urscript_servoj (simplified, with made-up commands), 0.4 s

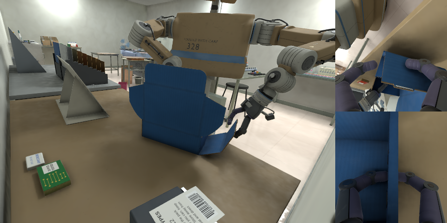R joints 83 0 -123 92 -63 -45 -82, 446 -111 8, 59 -6 -80, -6 -100 4, 4, tips 0 -12 128, 0 9 129. L joints 81 44 -98 95 -56 10 -22, 393 199 64, -2 -46 -89, 95 27 -16, 49, tips 0 33 130, 0 -32 130. Torso joints 521. Base. Camera 1021 177 352, -87 -33 -38, -39 92 8
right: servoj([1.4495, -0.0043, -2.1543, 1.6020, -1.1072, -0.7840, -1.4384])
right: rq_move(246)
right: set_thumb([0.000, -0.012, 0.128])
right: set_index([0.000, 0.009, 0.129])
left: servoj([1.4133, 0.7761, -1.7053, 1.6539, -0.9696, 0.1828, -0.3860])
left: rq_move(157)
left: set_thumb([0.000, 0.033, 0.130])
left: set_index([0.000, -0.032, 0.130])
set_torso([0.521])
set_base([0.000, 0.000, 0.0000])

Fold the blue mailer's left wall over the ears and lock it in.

right: servoj([1.4248, -0.0251, -2.1727, 1.5742, -1.1081, -0.8173, -1.4238])
right: rq_move(255)
right: set_thumb([0.000, -0.001, 0.122])
right: set_index([0.000, -0.011, 0.117])
left: servoj([1.5375, 0.6795, -1.7717, 1.7487, -0.9881, 0.1362, -0.6888])
left: rq_move(160)
left: set_thumb([0.000, 0.032, 0.130])
set_base([0.000, 0.000, 0.0003])
